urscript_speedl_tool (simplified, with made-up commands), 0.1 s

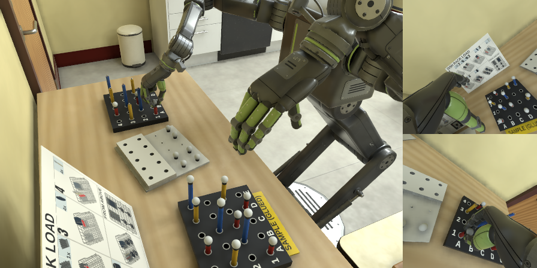R -164 609 968, 1 100 0, -97 1 -22, 6, tips 14 36 124, 23 56 125, 6 59 125, -10 42 58, -21 41 53. L 110 318 419, 0 100 0, 93 0 38, 96, tips 15 12 123, 21 -106 124, 4 -106 125, -13 -107 122, -28 -104 102. Base. Camera 678, 0 61 79, 100 0 0

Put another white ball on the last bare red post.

right: speedl(in_tool([0.000, -0.008, 0.009, 0.00, 0.00, 0.00]), a=5)
right: rq_move(255)
right: set_thumb([0.000, 0.000, 0.000])
right: set_index([0.000, 0.000, 0.000])
right: set_middle([0.000, 0.000, 0.000])
right: set_ring([0.000, 0.000, 0.000])
right: set_little([0.000, 0.000, 0.000])
left: speedl(in_tool([0.000, 0.000, 0.000, 0.00, 0.00, 0.00]), a=5)
left: rq_move(0)
left: set_thumb([0.000, 0.000, 0.000])
left: set_index([0.000, 0.000, 0.000])
left: set_middle([0.000, 0.000, 0.000])
left: set_ring([0.000, 0.000, 0.000])
left: set_little([0.000, 0.000, 0.000])
set_base([0.000, 0.000, 0.00])
